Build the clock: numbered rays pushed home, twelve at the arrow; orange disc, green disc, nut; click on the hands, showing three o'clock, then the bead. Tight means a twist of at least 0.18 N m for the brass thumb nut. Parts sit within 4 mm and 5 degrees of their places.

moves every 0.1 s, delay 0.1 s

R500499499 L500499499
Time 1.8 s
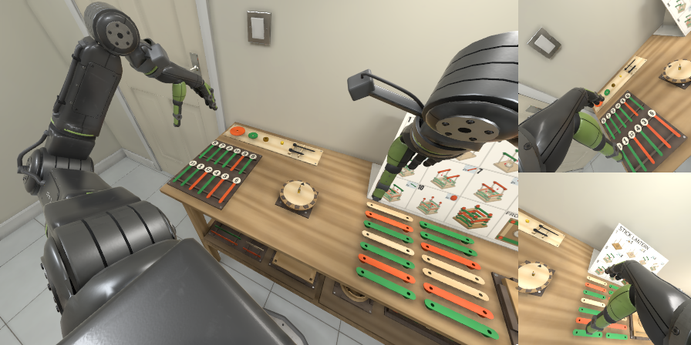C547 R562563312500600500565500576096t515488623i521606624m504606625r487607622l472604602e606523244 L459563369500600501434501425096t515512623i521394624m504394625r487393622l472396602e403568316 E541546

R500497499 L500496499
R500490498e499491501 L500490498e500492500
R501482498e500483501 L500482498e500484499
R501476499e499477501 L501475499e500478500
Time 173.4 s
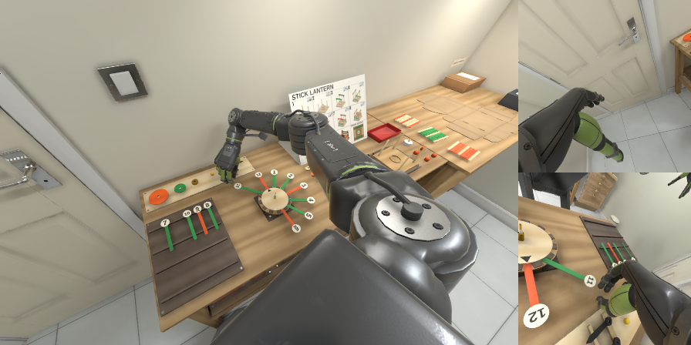C548 R474640371497600494460493409008t515537623i523560624m506561624r490540565l479539559e531571347 L361563206500600500566500425096t515512623i521394624m504394625r487393622l472396602e406568142 E459548

R501507500m500503501r500500501
R501504500i500501500
Rt500499500
Rl500500499
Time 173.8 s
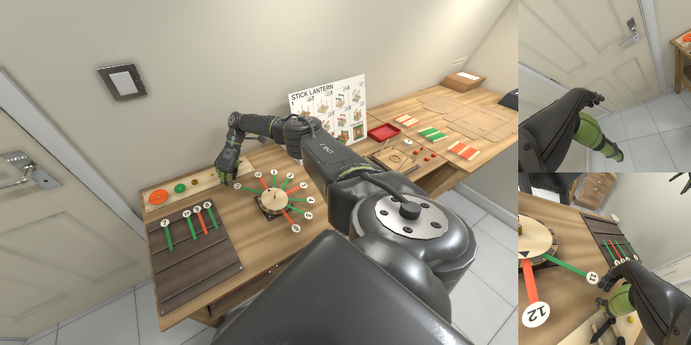C548 R474642371497600494459493409018t515531625i523563626m506563625r490540566l479539560e530572347 L360563206499600500566501425096t515512623i521394624m504394625r487393622l472396602e406568143 E459548

hold
hold
R502498498
R503497496
R503497496500499501500
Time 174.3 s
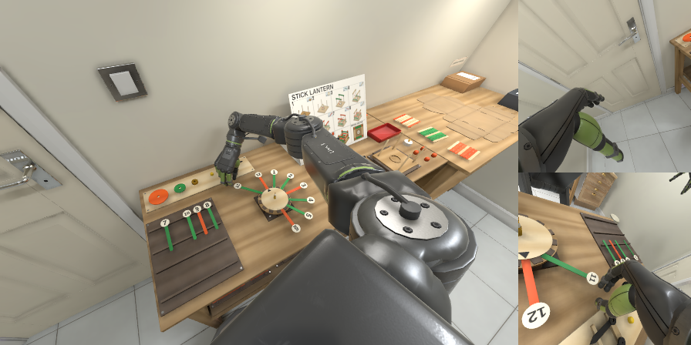C548 R474642370497600494459494409018t515530625i523563626m506563625r490540566l478539559e532571347 L360563206500600500566501425096t515512623i521394624m504394625r487393622l472396602e406568143 E459548

R503498497
R505499498
R506499498
R505499498
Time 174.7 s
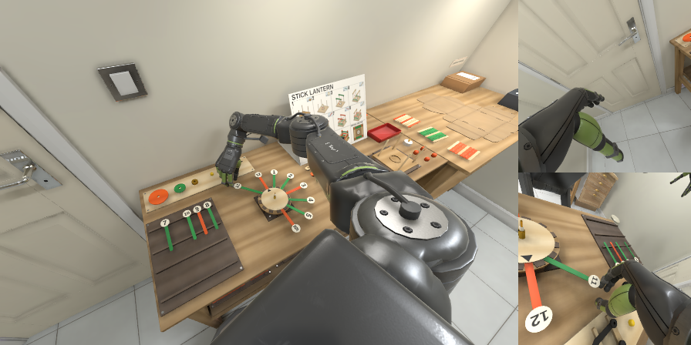C548 R475641369496600494460493409018t515530625i523563626m506563625r490540566l478539559e534571348 L360563206500600500566501425096t515512623i521394624m504394625r487393622l472396602e406568143 E459548

R504500500
R505500502500501499500i501500500
R506500503500502499500
R508501507500504500500
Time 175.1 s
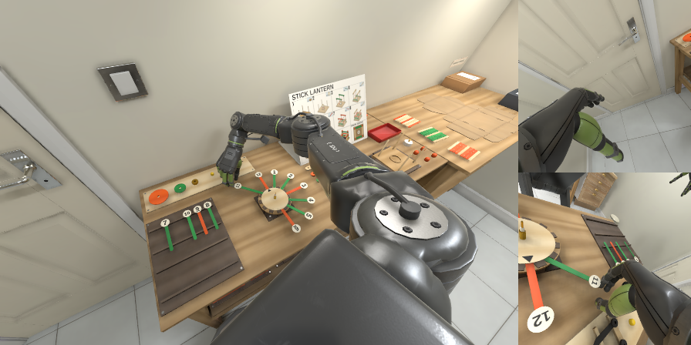C548 R476641370496600495458494409019t515530625i523564626m506563625r490540566l478539559e535571348 L361563206500600500566500425096t515512623i521394624m504394625r487393622l472396602e406568142 E459548

R509501509500505500500i501499500
R510501509500505500500
R509502508500504500500
R508502506500503500500i501499499
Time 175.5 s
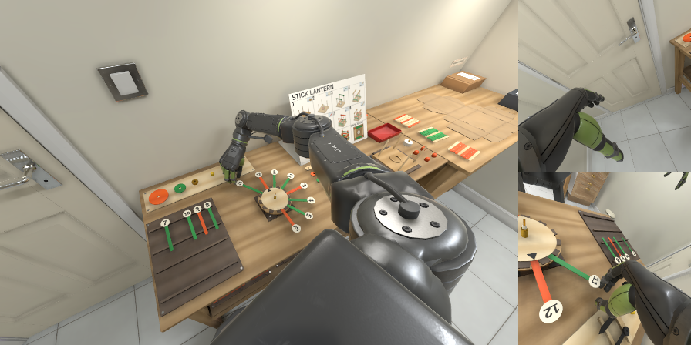C548 R478642374495600495451493413018t515530624i523563626m506563625r490540566l478539559e536572347 L361563206500600500566501425096t515512623i521394624m504394625r487393622l472396602e406568142 E459548

R506501503500502499500
hold
R504500499
R505500498i501501501
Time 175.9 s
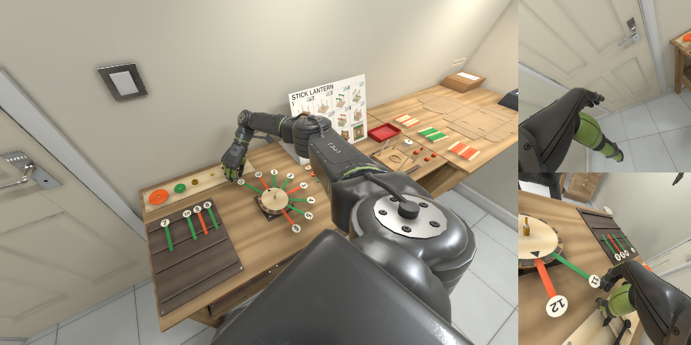C548 R479642375496600495449494414018t515530624i524562624m506563625r490540566l478539559e536572347 L361563206500600500566501425096t515512623i521394624m504394625r487393622l472396602e406568142 E459548

R507500497
R510500495499500500500i501502501
R512500494
R512500494
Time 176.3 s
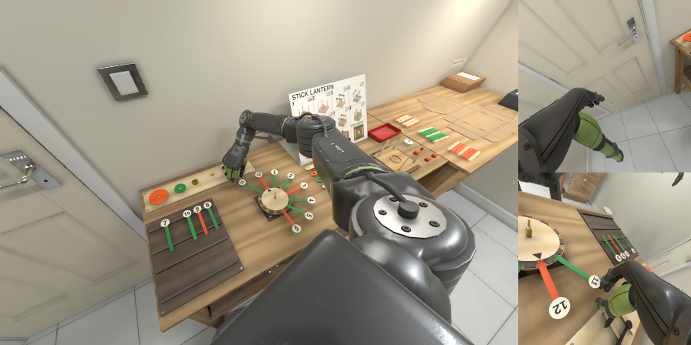C548 R481642374495600495449493414018t515530624i523562625m506563625r490540566l478539559e540572347 L361563206500600500566500425096t515512623i521394624m504394625r487393622l472396602e406568142 E459548

R511500494i502502501
R511500494
R509501495i502502500
R507501497
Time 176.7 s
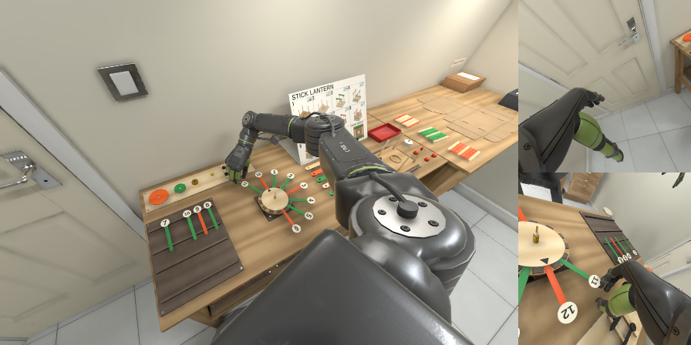C548 R483642373495600495449493414018t515530624i524563625m506563625r490540566l478539559e544571348 L361563206500600500566501425096t515512623i521394624m504394625r487393622l472396602e406568142 E459548

R507501497
hold
hold
hold
R504501499
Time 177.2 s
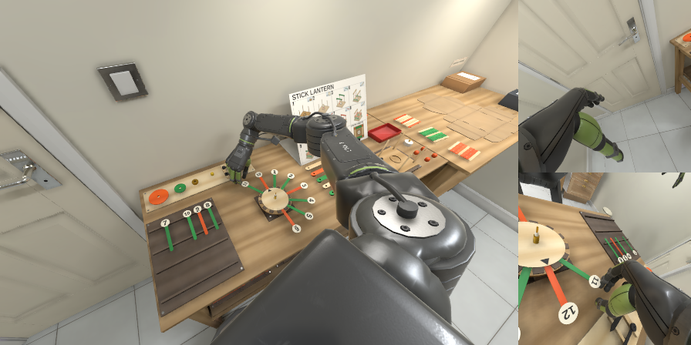C548 R483642373495600495449493414018t515530624i524563625m506563625r490540566l478539559e544571347 L361563206500600500566500425096t515512623i521394624m504394625r487393622l472396602e406568142 E459548

R502501500
R500500501
R499500501
R499497501
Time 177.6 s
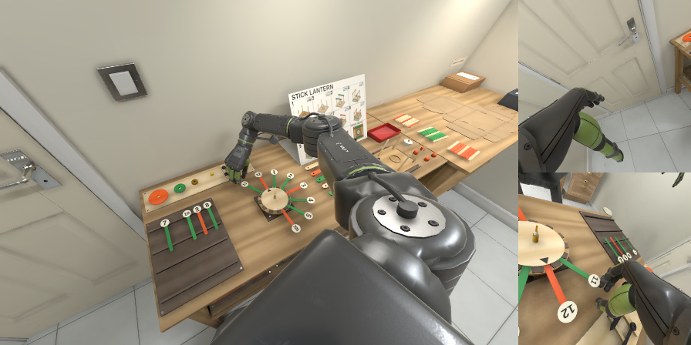C548 R482642373496600495449493414019t515530624i525564625m506563625r490540566l478539559e541572348 L361563206499600500566501425096t515512623i521394624m504394625r487393622l472396602e406568142 E459548

R500493500i500501501e498494502
R501487500
R500483499i499499500
R497485495500501500500
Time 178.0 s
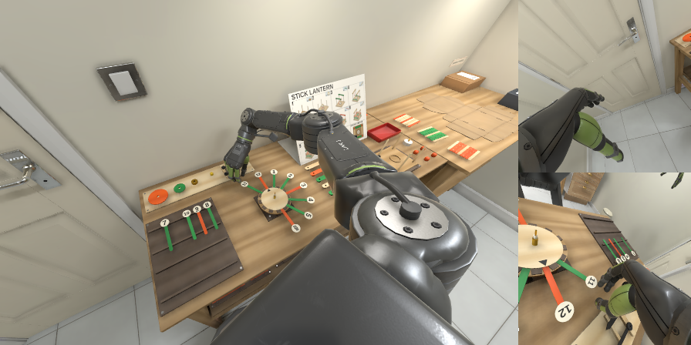C548 R482637373496600495449493414019t515531624i525565626m506563625r490540566l478539559e542569348 L360563206500600500566500425096t515512623i521394624m504394625r487393622l472396602e405568143 E459548

R493491490500503500500i499498499
R484495481500506500500
R475498471500510500500
R466499461500513500500e508497500
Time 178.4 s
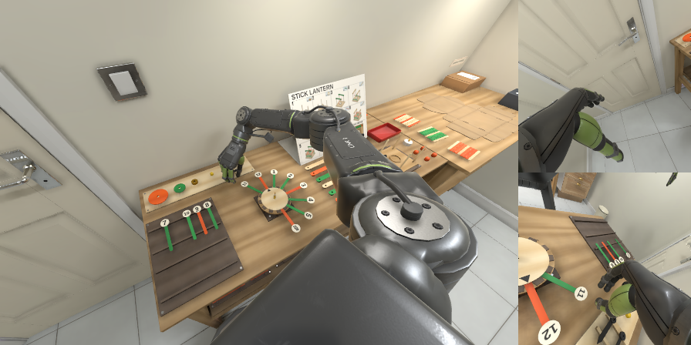C548 R475635365496600495442494419018t515531624i524563625m506563625r490540566l478539559e546568349 L360563206499600500566501425096t515512623i521394624m504394625r487393622l472396602e405568142 E459548

R460499455500515501500e505496500
R457499452500517501500e497497501
R457499451500517500500e490497501
R459498453500516501500e483496502
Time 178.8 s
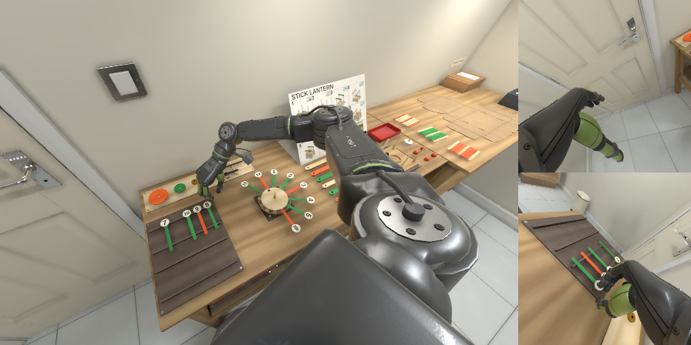C548 R457635345496600497424495435018t515531624i524563625m506563625r490540566l478539559e545566349 L360563206499600500566501425096t515512623i521394624m504394625r487393622l472396602e405568143 E459548

R463499458500514501500e481496501
R472503467499511501500e479496501
R480506477499508501500e482498500
R490508487500505500500
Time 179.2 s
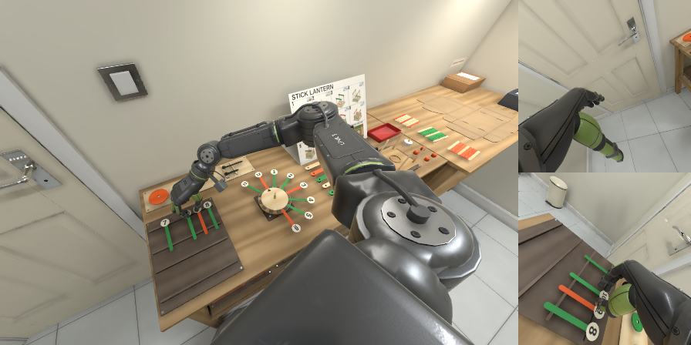C548 R444637330495600497414494449018t515531624i524563625m506563625r490540566l478539559e536564350 L360563206500600500566500425096t515512623i521394624m504394625r487393622l472396602e406568143 E459548

R496505494
R500502499500501501500
hold
hold
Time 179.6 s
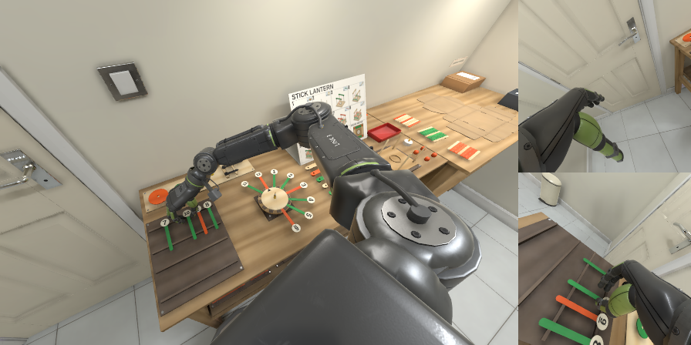C548 R442638329494600497413494451018t515531624i524563625m506563625r490540566l478539559e535564349 L361563206499600500566501425096t515512623i521394624m504394625r487393622l472396602e405568143 E459548

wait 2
R501501500
R501502500
R501507500
R501511500
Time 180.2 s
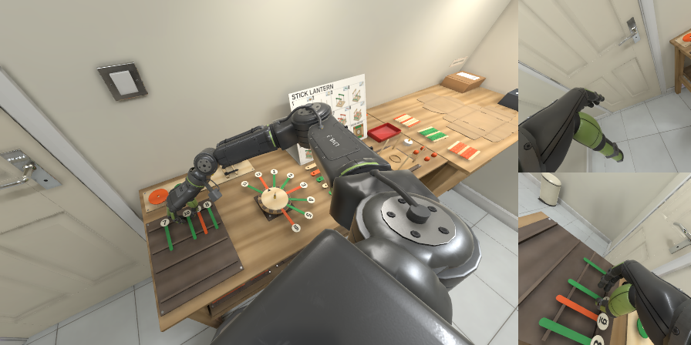C548 R442639329494600497413493451018t515531624i524563625m506563625r490540566l478539559e535566349 L360563206500600500566501425096t515512623i521394624m504394625r487393622l472396602e405568143 E459548

R502513500
R501512500
R501509500
R501504500
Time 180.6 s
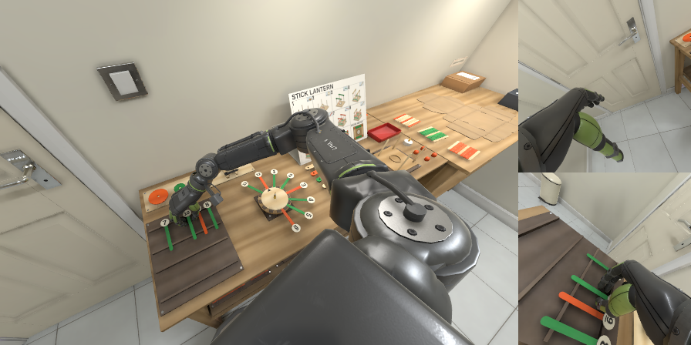C548 R442645329494600497413493451018t515530624i524563625m506564625r490540566l478539559e534569348 L360563206499600500566501425096t515512623i521394624m504394625r487393622l472396602e405568143 E459548

Rt499505500i500496500m500495500
hold
Ri500495500m500495500
Rt499507499i500495500m500496500
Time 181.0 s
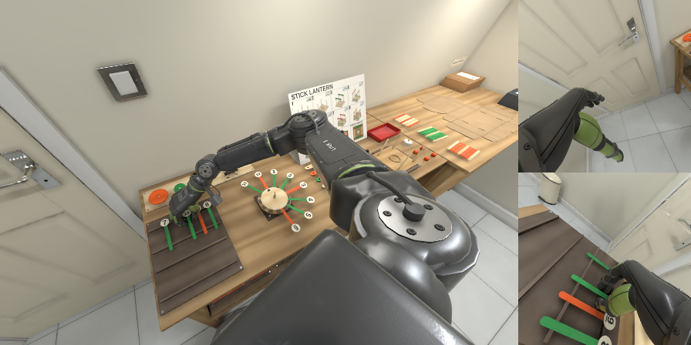C548 R442645329494600497413494451013t516531625i524560625m506559625r490540566l478539559e533569349 L360563206499600500566501425096t515512623i521394624m504394625r487393622l472396602e405568143 E459548

Rt500513496i499495498m500495498r500500499
Rt502528489i497488495m499488494r500500497l501500498
R501504499500500500500t505538481i496483492m499483490
Rt505538480i497482492m499482490r500500497l501501497
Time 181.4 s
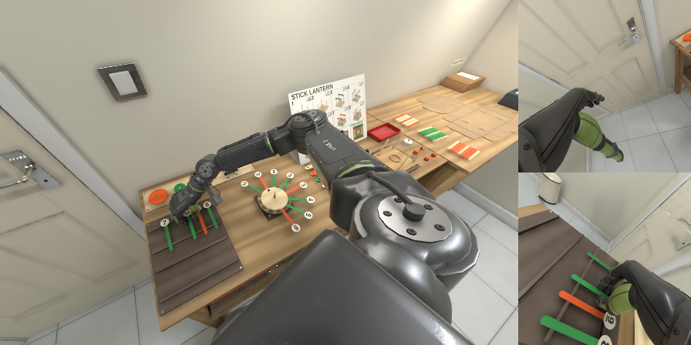C548 R442645329494600497413494451005t515536624i523556625m506556624r490540564l479539558e533569348 L360563206499600500566501425096t515512623i521394624m504394625r487393622l472396602e405568143 E459548

R502503499t505539477i497479490m500482489r500500497
Rt505538478m503483490r500500497l501500498
Rt504536481i494482492m501484491r500500497l500500498
Rt503532484i496484492m500485492r500500497l500500498
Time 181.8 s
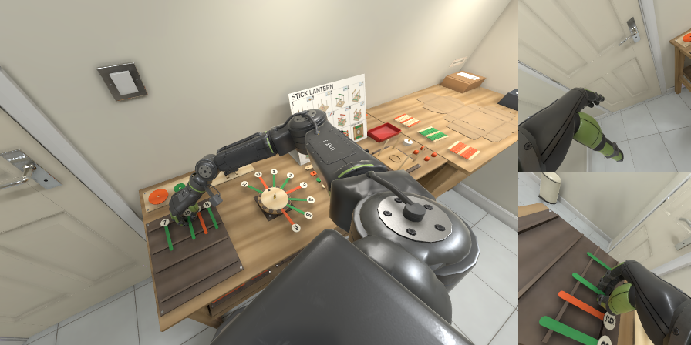C548 R442645329495600498413494451004t516538624i524556625m505556624r490540561l479540555e533569348 L360563206500600500566501425096t515512623i521394624m504394625r487393622l472396602e405568143 E459548

Rt502528487i497485493m501487493l500500498
Rt501526489i499486494m499488494r500501497l500501498
Rt501523490i499489496m496490495l500501498
R503501499t501520492i499490496
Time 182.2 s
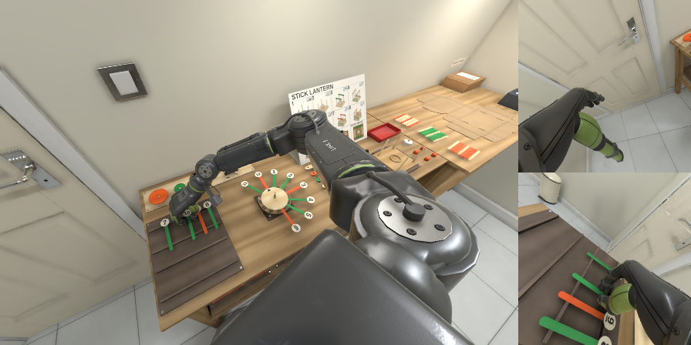C548 R442645329494600498413494451004t515537624i523556625m509556625r490540558l479540553e533569348 L360563206500600500566501425096t515512623i521394624m504394625r487393622l472396602e405568143 E459548

R502499500t501519493i498491497m498491496r499501499l500501499
R502491500t502518493l500501499
R503480500t502520492i498489496m498489495r499502499
R506475502500497501500t502521492
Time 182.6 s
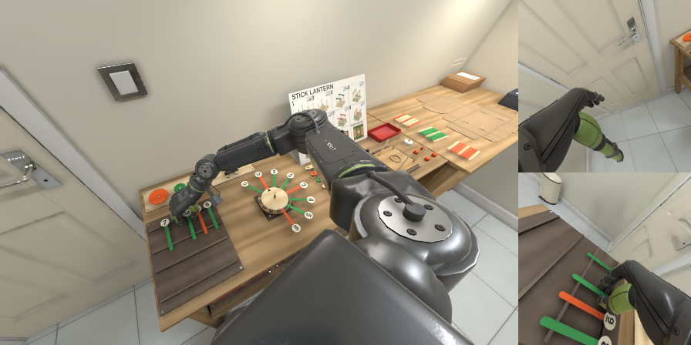C548 R442642329495600497413494451005t515537624i523557625m507556625r490541556l478542551e535566349 L360563206500600500566500425096t515512623i521394624m504394625r487393622l472396602e406568143 E459548

R511479503500491501500t502522491i499488495
R520486508500483500500t503524490m499489494e510497501
R531494513500474500500
R541497519501465502500
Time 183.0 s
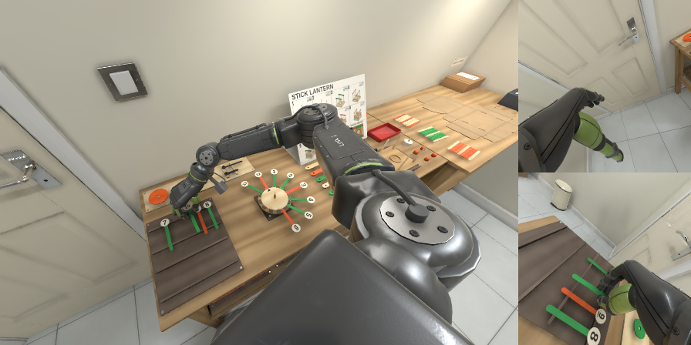C548 R451635333495600497428494431005t515537624i524556625m505556625r490542556l478542551e540566349 L361563206499600500566501425096t515512623i521394624m504394625r487393622l472396602e405568143 E459548

R549500521501458503500
R553500522501455503500e503501500
R553500521500454502500e499498500
R546500520501460502500e497497501
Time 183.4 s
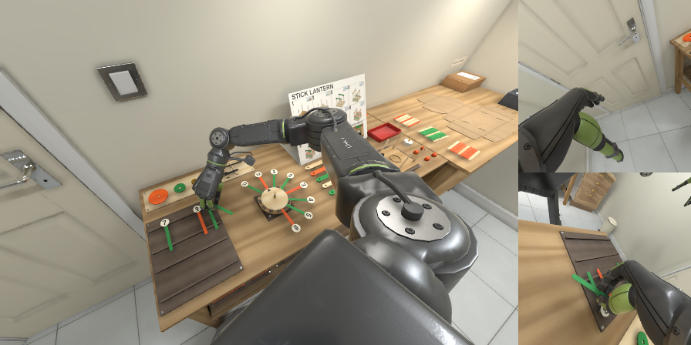C548 R469635341492600495476493403005t515537624i524556625m505556625r490542556l478542551e543567349 L360563206499600500566501425096t515512623i521394624m504394625r487393622l472396602e405568143 E459548

R536503515501469502500e498498501
R525504510501479501500
R514504506501488500500
R506503503501495499500
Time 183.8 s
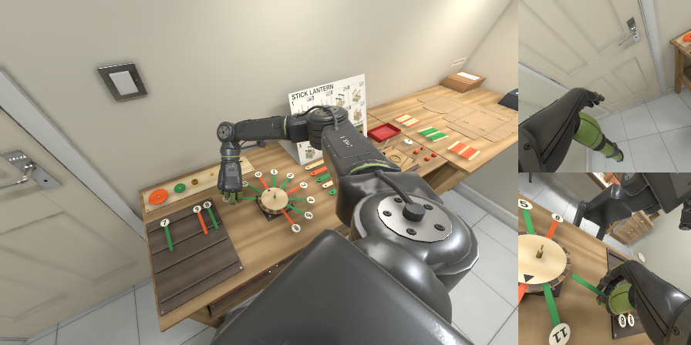C548 R482636347492599492518494402005t515537624i524556625m505556625r490542556l478542551e544566349 L360563206500600500566501425096t515512623i521394624m504394625r487393622l472396602e405568143 E459548

hold
hold
R501500500500500500500
hold
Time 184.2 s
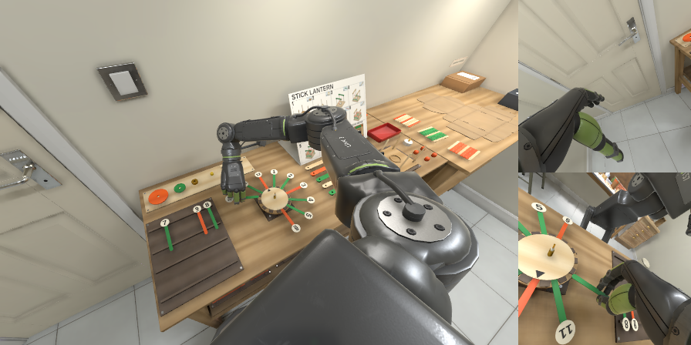C548 R483637347493599493520494402005t515537624i524556625m505556625r490542556l478542551e543567349 L360563206499600500566501425096t515512623i521394624m504394625r487393622l472396602e405568143 E459548

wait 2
R501500499
R502502499
R502505500500499500500
R503508500
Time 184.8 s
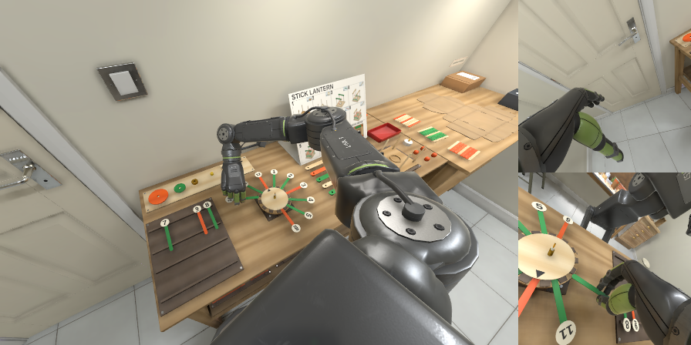C548 R483638347493599493521494402005t515537624i524556625m505556625r490542556l478542551e543567349 L360563206499600500566501425096t515512623i521394624m504394625r487393622l472396602e405568143 E459548

R502508499
R502505500
R503501500
R505500500
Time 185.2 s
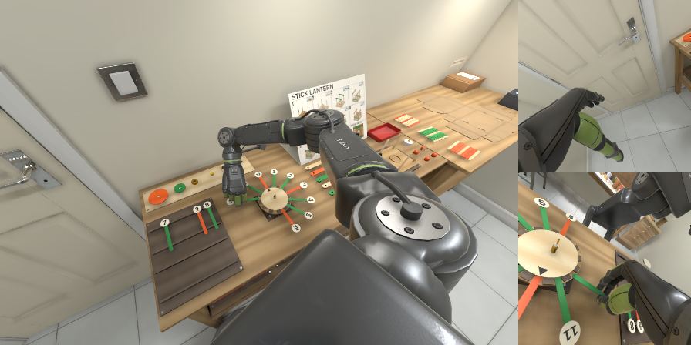C548 R484641347493599492521494402005t515537624i524556625m505556625r490542556l478542551e543569349 L360563206500600500566501425096t515512623i521394624m504394625r487393622l472396602e405568143 E459548

R508500500
R509500500500500499500
R508499500
R506499500
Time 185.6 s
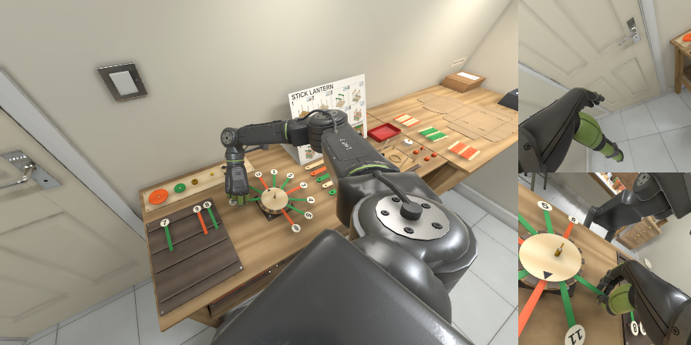C548 R486641347494600493521494402005t514537624i524556625m505556625r490542556l478542551e545568349 L360563206500600500566501425096t515512623i521394624m504394625r487393622l472396602e405568143 E459548

hold
hold
Rt505523491i497488495
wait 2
Rt504518493i498491496m500492496
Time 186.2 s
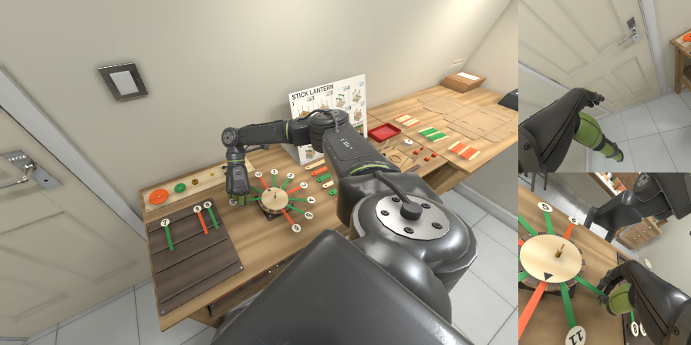C548 R487641347494600493521494402006t513536624i524556625m505556625r490542556l478542551e545568349 L361563206500600500566501425096t515512623i521394624m504394625r487393622l472396602e406568143 E459548

Rt501506498i499497499m500497499
Rt500499500i500501500m500501500
Rt500497500i500503500m500503500
Rt501496500i501505500m500505500
Rt502491500i500510500m500510500r500500503l501498502
Rt502493500i500508500m501508500r500499504l500499503
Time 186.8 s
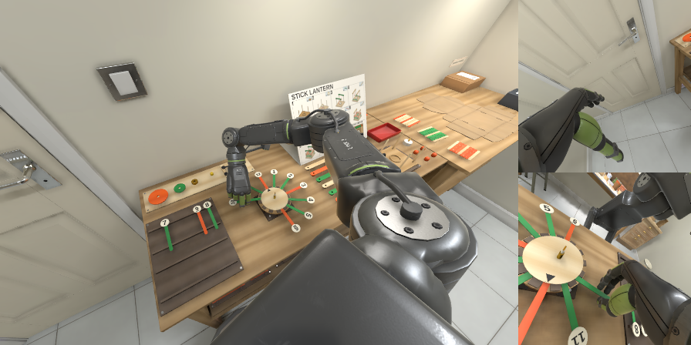C548 R487641347494600493521494402016t514531624i524562625m505562625r490542557l478541551e545568349 L360563206499600500566501425096t515512623i521394624m504394625r487393622l472396602e405568143 E459548

Rt501496500r500498507l501498506
Rr500499504
R501499499500499500500r500500504l500500502
Rr500500502l500500502
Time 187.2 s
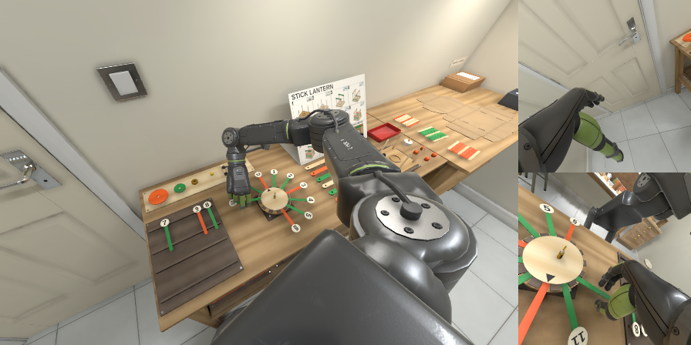C548 R487641347494600492521494402026t515527624i524567625m506567625r490541563l479539557e545568349 L360563206500600500566501425096t515512623i521394624m504394625r487393622l472396602e405568143 E459548

R500499500500499500500r500500502
R500499500500498500500r500500502
R501496500l501500501
R501492500r500499501
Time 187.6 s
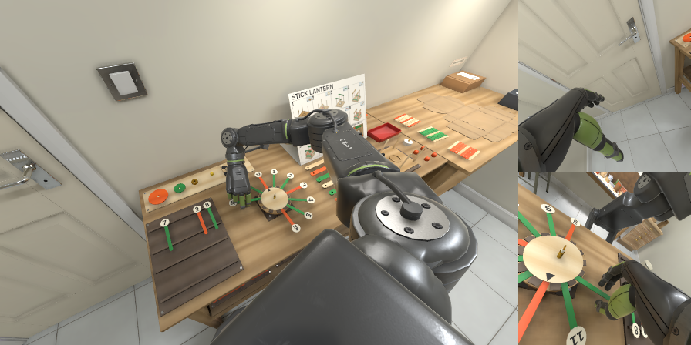C548 R487641347495600492523494403026t515527624i524567625m506567625r490541565l478539558e544568349 L360563206499600500566501425096t515512623i521394624m504394625r487393622l472396602e405568143 E459548

R498490500500501500500l500500501
R492491500500502499500
R480494501500504498500
R469497502501506497500t500504500i500497500m501496500e471500499
